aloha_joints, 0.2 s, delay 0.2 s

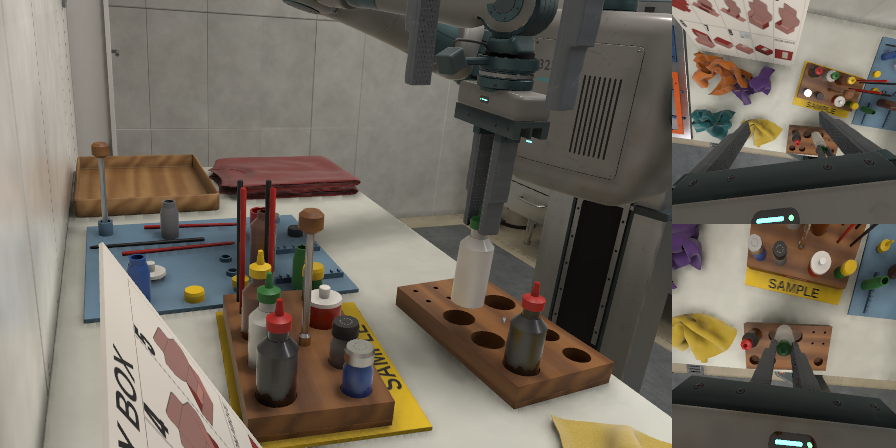R joints 106 6 -93 110 -75 84 -57, 447 82 197, 0 -1 -100, -35 -94 1, 26. L joints 119 30 -96 77 -67 104 -131, 651 205 388, 0 0 -100, 0 -100 0, 128. Torso joints 655. Base. Camera 1044 499 429, -61 -72 -34, -77 63 7
[2.082, 0.528, -1.675, 1.352, -1.171, 1.812, -2.292, 1.00, 1.854, 0.103, -1.624, 1.914, -1.313, 1.466, -0.997, 0.20, 0.655, 0.000, 0.000, 0.000]

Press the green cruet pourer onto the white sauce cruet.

[2.082, 0.527, -1.675, 1.353, -1.171, 1.811, -2.291, 1.00, 1.815, 0.028, -1.650, 1.902, -1.365, 1.429, -0.938, 0.00, 0.655, 0.000, 0.000, 0.000]
